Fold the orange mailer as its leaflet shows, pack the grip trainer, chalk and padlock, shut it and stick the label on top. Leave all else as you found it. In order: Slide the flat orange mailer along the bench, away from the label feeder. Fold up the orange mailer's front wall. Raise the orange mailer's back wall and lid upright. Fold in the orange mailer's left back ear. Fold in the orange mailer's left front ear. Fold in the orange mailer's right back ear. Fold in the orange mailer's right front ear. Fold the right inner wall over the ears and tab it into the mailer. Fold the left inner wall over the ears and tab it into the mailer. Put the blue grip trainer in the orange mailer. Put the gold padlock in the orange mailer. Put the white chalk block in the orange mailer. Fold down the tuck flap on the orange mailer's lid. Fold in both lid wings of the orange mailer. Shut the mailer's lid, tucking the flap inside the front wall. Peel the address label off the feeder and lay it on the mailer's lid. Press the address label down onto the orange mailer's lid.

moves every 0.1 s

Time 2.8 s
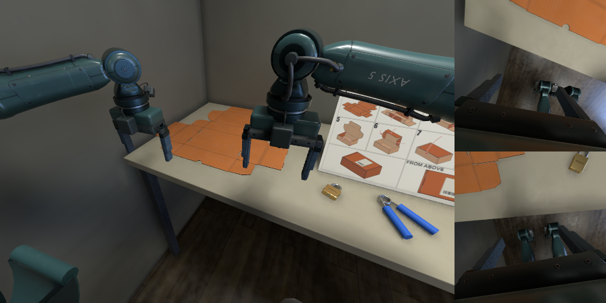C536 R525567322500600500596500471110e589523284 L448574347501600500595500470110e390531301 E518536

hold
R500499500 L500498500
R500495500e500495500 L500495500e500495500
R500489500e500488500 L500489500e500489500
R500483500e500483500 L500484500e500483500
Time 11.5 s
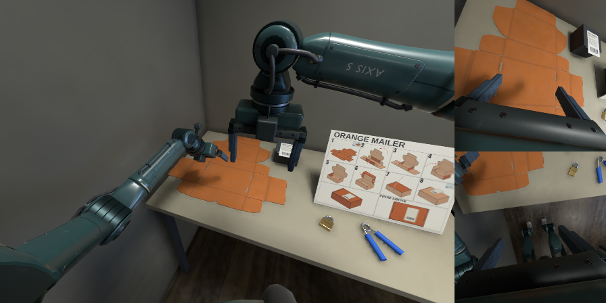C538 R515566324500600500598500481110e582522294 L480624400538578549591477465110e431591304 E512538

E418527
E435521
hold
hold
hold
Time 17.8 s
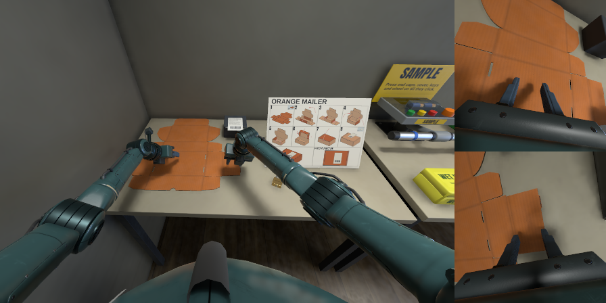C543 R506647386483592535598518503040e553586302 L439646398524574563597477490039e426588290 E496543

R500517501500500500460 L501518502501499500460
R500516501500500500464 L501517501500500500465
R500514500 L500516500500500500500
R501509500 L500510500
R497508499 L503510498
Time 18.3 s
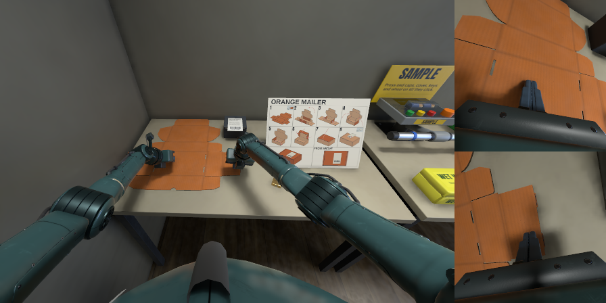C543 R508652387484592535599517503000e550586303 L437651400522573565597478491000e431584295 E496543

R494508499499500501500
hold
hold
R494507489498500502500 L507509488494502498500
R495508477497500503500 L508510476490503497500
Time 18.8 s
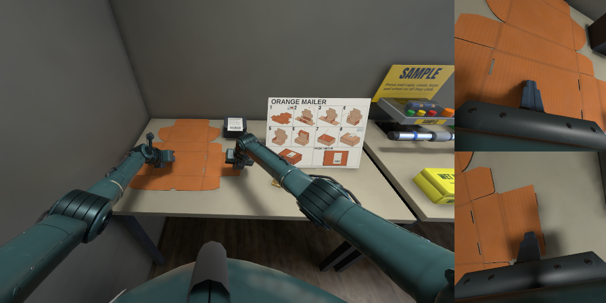C543 R507652385483592535599517502000e551587302 L438651398523575562597478491000e430585293 E496543

R497509462496499503500 L507512460485503497500
R499509453495499503500 L506512450481504496500
R500510450494499503500 L505513446479504496500
R501510450493500503500e528520474 L504512446479504496500
R502510449493500503500 L503512445478504497500
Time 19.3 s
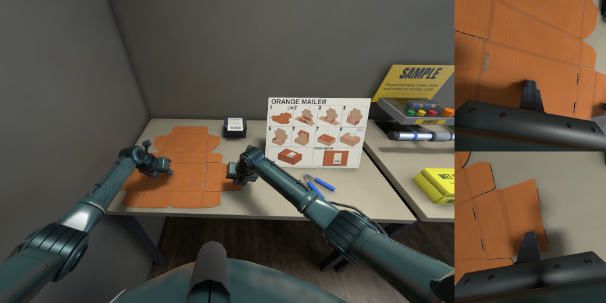C543 R507652363478593530597522502000e566599290 L440652375531587538595469492000e419595281 E496543

R503509449493499502500 L504511446479505497500
R504510450493499502500 L507511447480505497500e486506485
R507509450494499502500 L511510448481504497500e489507485
R516509454495500502500 L521510454484503498500
R527510461495500501500 L531510463487503498500
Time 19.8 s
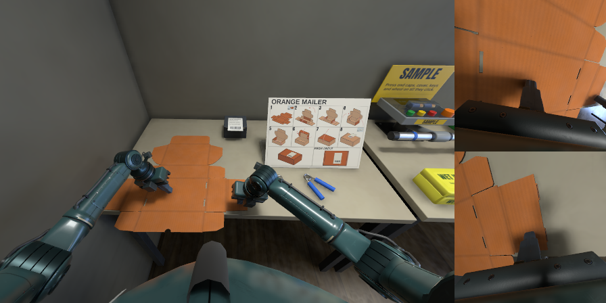C543 R513652341474593525596527501000e579606277 L446652353537592512593463496000e413598273 E496543

R537509471 L540509472
R543509480496500499500 L545509481495501499500
R547509485 L548509485
R548509488 L548509487
R548510488 L547509487
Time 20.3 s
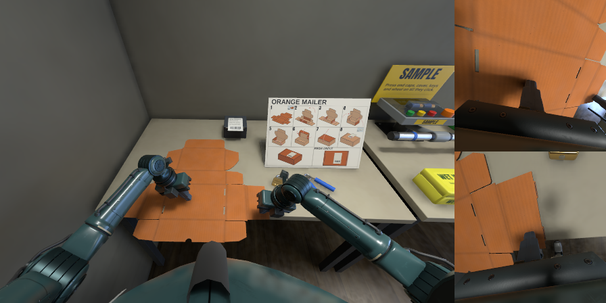C543 R533652333473594523596528501000e597603266 L467652347538592507593463496000e420603272 E496543

R549509488 L547509487
R549509488498501499500 L547509487
R549510488 L546509488
R545510489 L543509488
R536510491 L534509490499501500500
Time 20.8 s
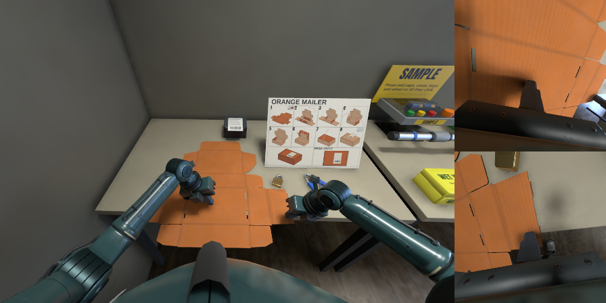C543 R555652329472593523596528500000e613594256 L488652342538592507593463496000e430606272 E496543

R518509495 L516509494
R500509498 L500509498
R489509500 L489508500
R485508501 L484508501
R487508501
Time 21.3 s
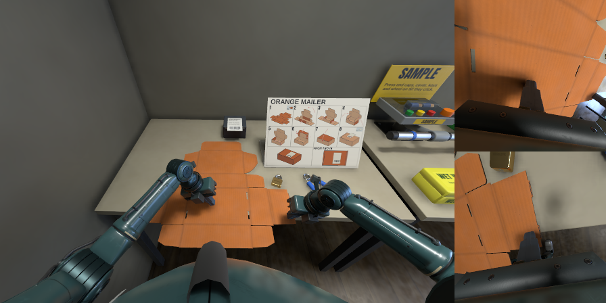C543 R554653329474594522596526500000e613593257 L486652342539592506592461495000e430606272 E496543

L492509500
R495508499
hold
hold
R495509494 L496508490
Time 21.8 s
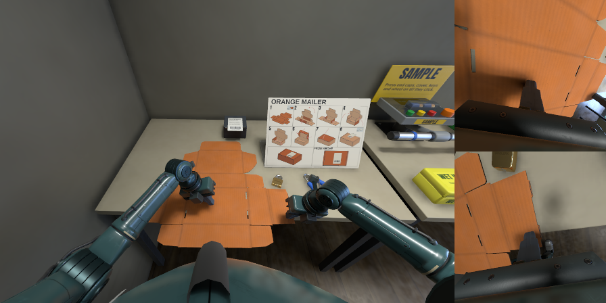C543 R554653329475594522597526500000e612594257 L486652342539592507592461495000e430606272 E496543

R495509488 L496508484499500502500
R496509482499501501500
R497509479 L499509493
R498509487
R499509495497499500500 L499508498498499501500
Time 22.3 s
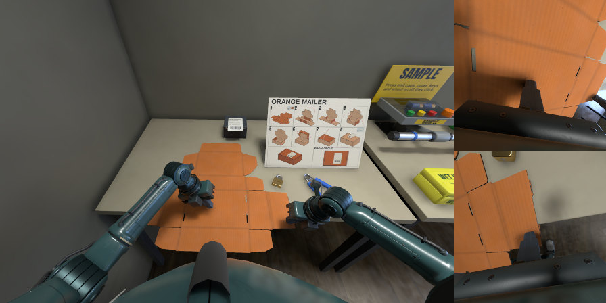C543 R553652324474594524596527499000e614593253 L485652339538592506592462495000e429607270 E496543

R499509498
hold
hold
R487505503 L499510498492501501500
R473503508 L499511499484502502500
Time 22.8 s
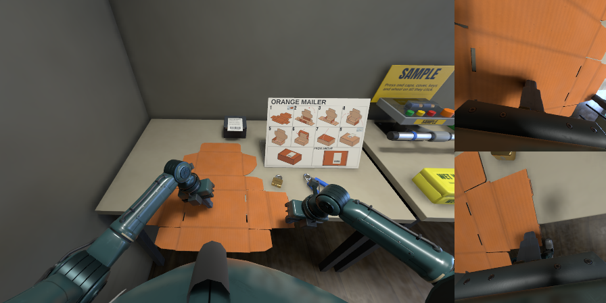C543 R551652326475594522597526499000e612594255 L485652340538592500592462497000e429606272 E496543

R457499513499499501500 L500512499480503502500
R451497517 L501512498481503501500
R451493518 L502512497487502500500
R455491517
R456490517501499500500e467508527
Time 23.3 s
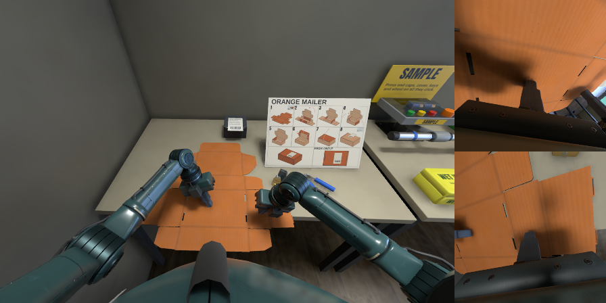C543 R527649333474594521596527500000e596603267 L485652340538590479592462502000e436599282 E496543

R457491517e468505526
R460491512501499501500
R467492503502498502500
R481493485505495504500
R497494469509493506500
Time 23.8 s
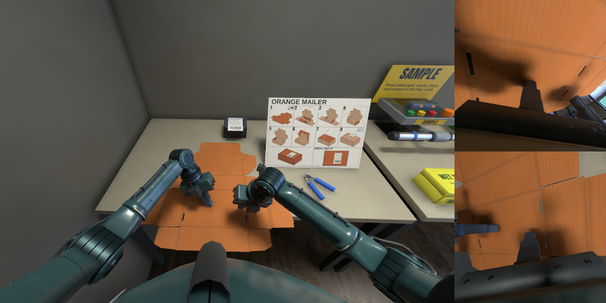C543 R511644332469592525595530507000e585606274 L485652340538590479592462502000e436599282 E496543

R507495457511492507500
R509495453512492508500
R508497452512491508500
R507501452512490508500
R505506453513488508500
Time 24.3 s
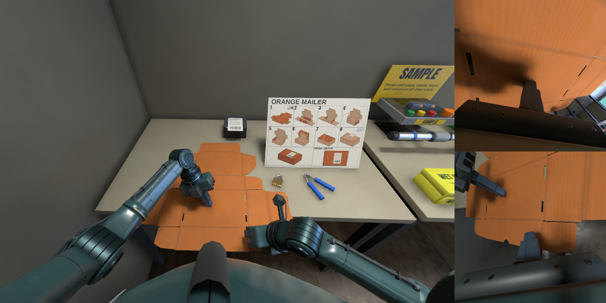C543 R515642307452579538587539530000e604603250 L485652340538590479592462502000e436600282 E496543

R504512453513487508500
R501519460512489508500
R498525471511491508500
R493531489508494506500
R488532507505498504500
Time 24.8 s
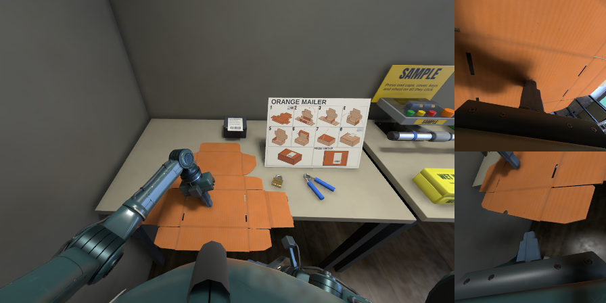C543 R514654292437564543576541551000e613596233 L485652340538590480592462502000e436600282 E496543

R484522523504501502500
R483509528503501501500
R483496526
R484488519501500500500
R485476514e493505512
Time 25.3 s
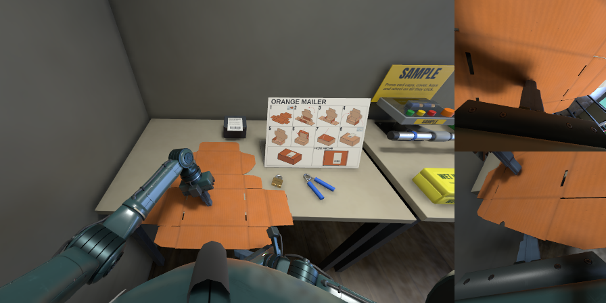C543 R506655301437562546576540551000e604604238 L484652341537591481593462502000e435599282 E496543

R483468513501501501500e494504513
R481466517499501501500e491506519
R482470521497501501500
R485475525493502501500
R487479528488504502500
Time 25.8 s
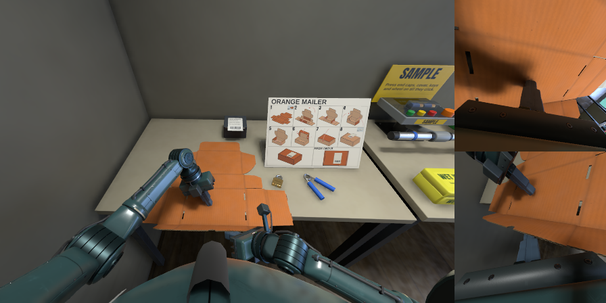C543 R499641309438565543577544546000e600606247 L485652341537591481593462502000e435599282 E496543

R491486532482506503500 L502512492
R494492534479508503500
R495500534477508502500
R496506531477507501500
R498509525479506500500
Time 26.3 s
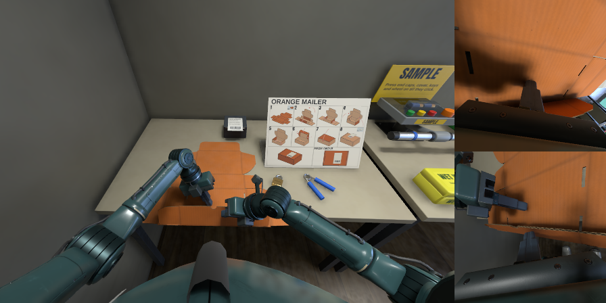C543 R497640325440577523580557516000e590607266 L485652341538591481592462502000e435599281 E496543

R499510519483504500500
R499507512490501500500
hold
hold
hold
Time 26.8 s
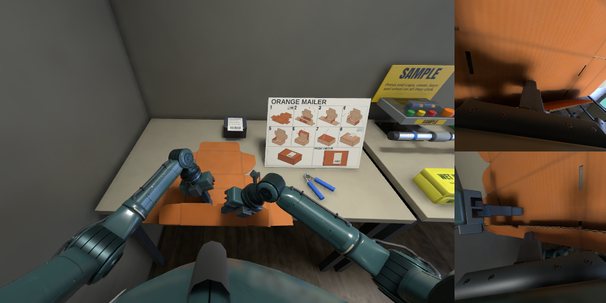C543 R496642328441580514581558507000e586606272 L485652341538591481592462502000e435599282 E496543

hold
hold
hold
R499492497508500501500
R499483491514499501500
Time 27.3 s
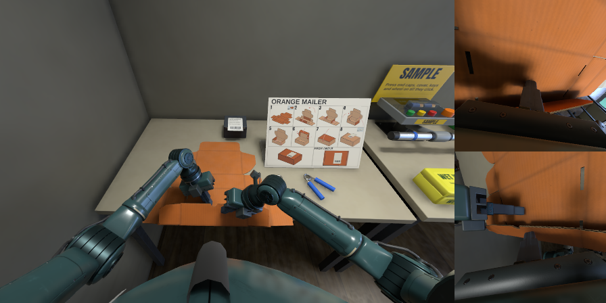C543 R496640326441578519580558511000e587606271 L485652341538591481592462502000e436599281 E496543

R505478489506501499500
R514477493494504498540
R526477503489504498540
R534479510490502499540
R541481516493500500540
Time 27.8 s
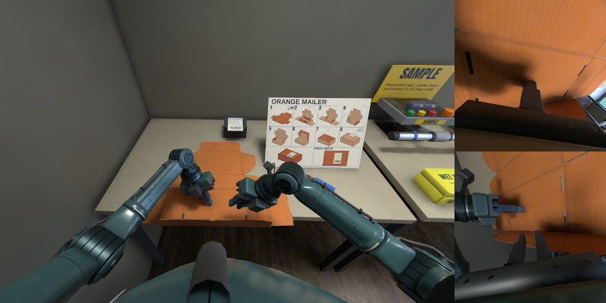C543 R507629327443581514582557503025e594602272 L485652341538591481592462502000e436599281 E496543

R543482520495500502540 L501511494499500501500
R541485527497503507540 L497504501507498501500
R536488534499506513540 L493495507515497501500
R530493540501510520540 L487489505518496504500
R524497543503514524540 L486486494514497508500
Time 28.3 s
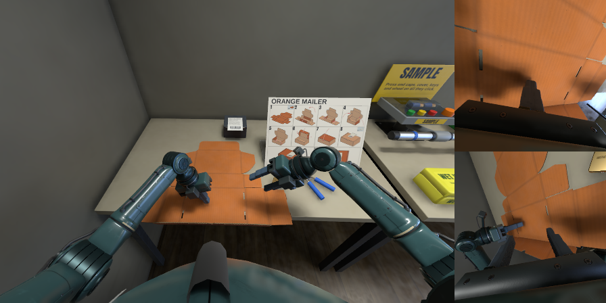C543 R526622343428567519567574494070e603596269 L481649342534594501594466498000e430603275 E496543

R521500545505516525540 L486490475507499513500
R520501546506517525536 L485496463501500517500
R520503548505517526500 L486501461499500517500
R519507548505515524500 L488504468498500514500
R515515549504511518500 L493510480499500509500
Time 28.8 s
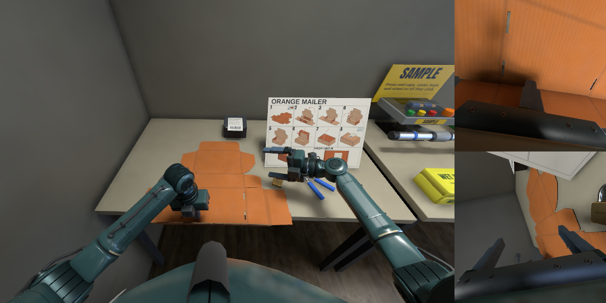C543 R537624368416528546526596488110e593604268 L475648325509600504600491498000e423607266 E496543

R509523548502507511500 L497515492
R503525541501504505500 L499516498
R499522530 L500515500499500500500
R498513516 L500510499
hold
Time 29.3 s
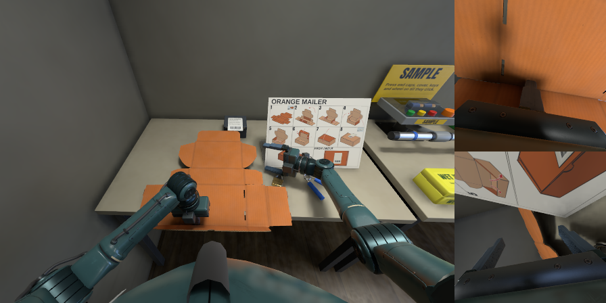C543 R538634384416521550518598488110e579600285 L474654324507600503600493498000e423608264 E496543

hold
hold
hold
hold
R488500506
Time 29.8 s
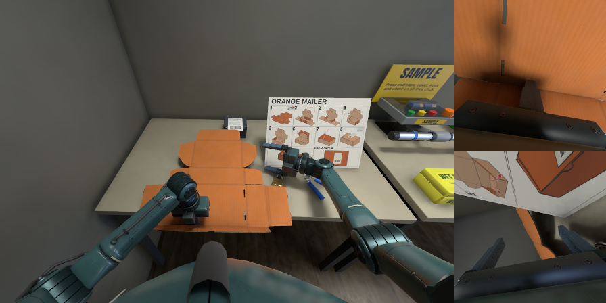C543 R538634384416522550519598488110e579600285 L474654324507600504600493498000e423608264 E496543

R476500513
R466499518
R464500518
R463499519
R465498518502500500500 L500501499
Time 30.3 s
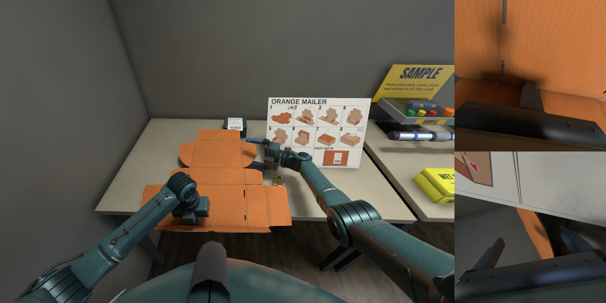C543 R520633393416522550518598489110e568595295 L474654324507600504600493498000e423608264 E496543

R473493509510499501500 L500493502e497497505
R483489498518498502500 L500484505e497494508
R493486490525497502500 L500479513502500498500
R498482484529495502485 L500481522504500495500
R501482481529492500500 L500488534507500492500
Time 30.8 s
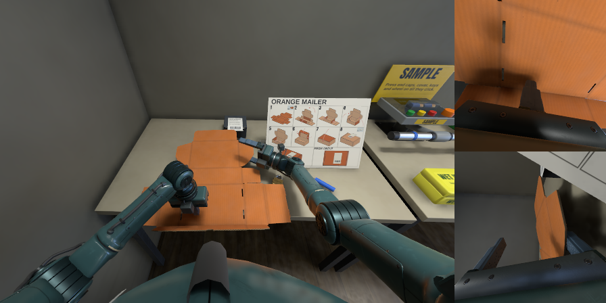C543 R514627390413499549515595528101e562594295 L474647331511599507599489498000e422606268 E496543

R500482480528489498472 L501494541509500491500
R499483481527487494500 L501505534507499493500
R498484481525485490473 L500514524505499495500
R498485482523485487500 L500520512503500497500
R497485483522485485477 L500521506
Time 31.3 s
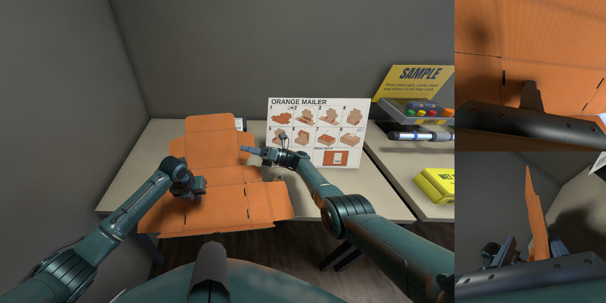C543 R514618380403497524515570570056e564592298 L474650345521596517598479497000e423604271 E496543

R497486484521485483500 L500518502
R497485484521485482480e517503495
R498486482521486482500e519504493
R497486479521487483472
R498486477521487484500
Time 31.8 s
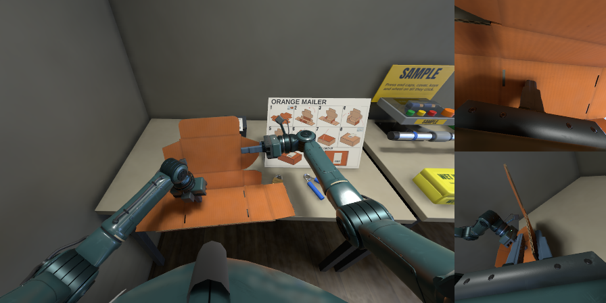C543 R512610370403524503511532594019e572594295 L474652345521596517598479497000e424605271 E496543

R498488476521488485500
R498492477519490489500
R498495479517493494500
R499498487510496498500
hold
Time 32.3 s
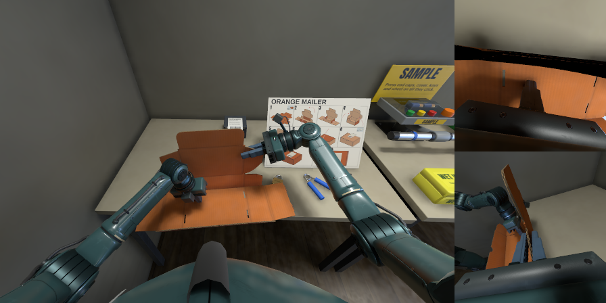C543 R512607360407537499501504600009e579598288 L474652345521596517598479497000e424605271 E496543

hold
hold
hold
hold
R500501501
hold
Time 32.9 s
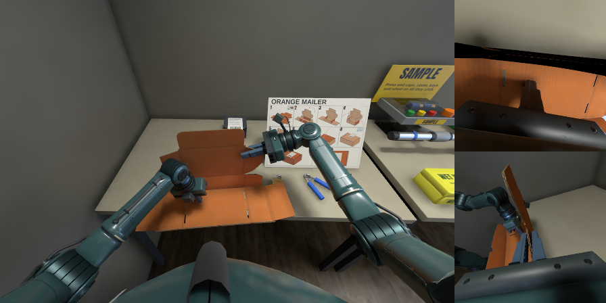C543 R512607360407536499500504600009e579597288 L474652345521596517598479497000e424605271 E496543

hold
R499501501
hold
R500501501500500500497
R500501501
hold
R499501500500500500497
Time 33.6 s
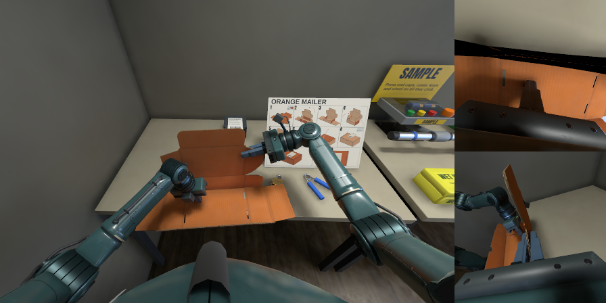C543 R512607360407536499500504600005e579597289 L474652345521596517598479497000e424605271 E496543

hold
hold
hold
hold
R506501500499501500504 L508507499
R515501500 L517507499
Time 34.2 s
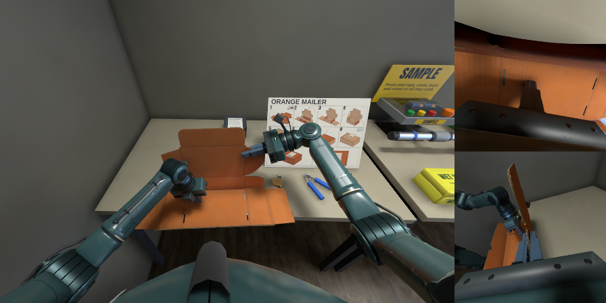C543 R513607360407536499500503600003e580597288 L475652345521596517598479497000e425605271 E496543

R522501500 L526507497
R525500499 L529507496
R525500499 L529507495
R524500499 L528507495
R523499499 L527507496
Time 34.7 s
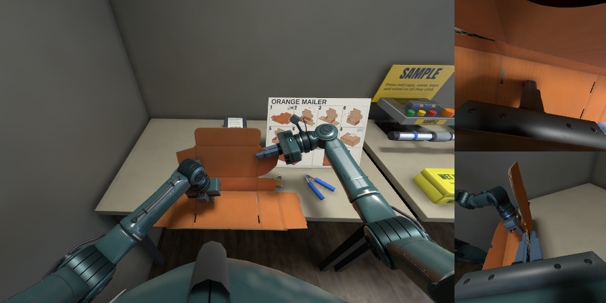C543 R525607359407536499501504600003e586597286 L487652345520596517598480497000e433605273 E496543

R520499499500500500500 L524507496
R512500500 L516507496
hold
hold
hold
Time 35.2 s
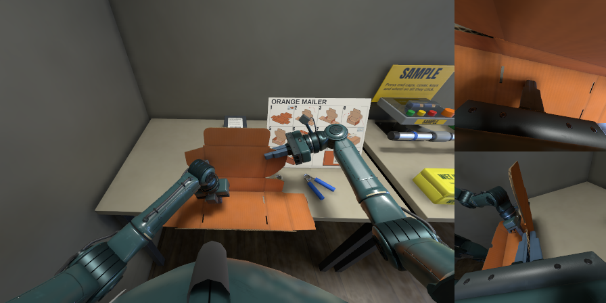C543 R531607359407537499501505600003e588596285 L493652344521596518598480497000e437605274 E496543

R499502498
R499504496
R499506494
R499508493 L502505496
L500494493499500498500
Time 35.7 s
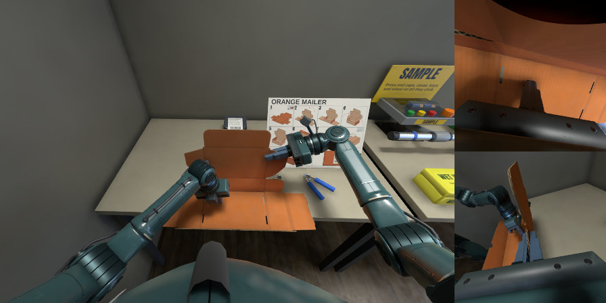C543 R531607357407536500501502600003e589597283 L494652344521596518598479497000e437605274 E496543

L497482491499501497500
L485472494499501494500
L473469497499501491500
L463471501499501489500
L460476504500501487500
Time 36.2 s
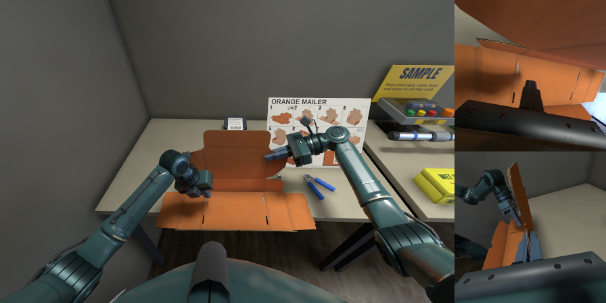C543 R531607357407536500501502600003e589597283 L482638342535592516594465495000e426605271 E496543

L459482509501501484500
L459487514503501480500
L459492520504501477500
L462497525505501476500
L474502534504501480500
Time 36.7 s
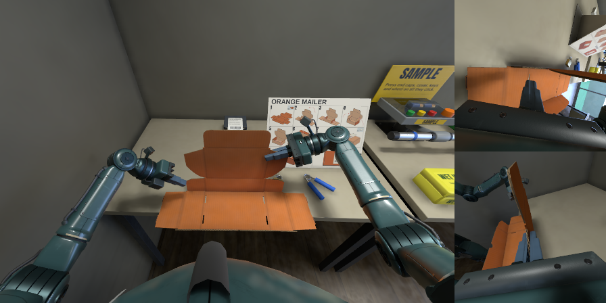C543 R531607357407536500501502600003e589597283 L461633351567571521574433490000e414604265 E496543

L488508540503501487500
L502516536501500493500
L510524525500500498500
L514527510
L514525497501499501500
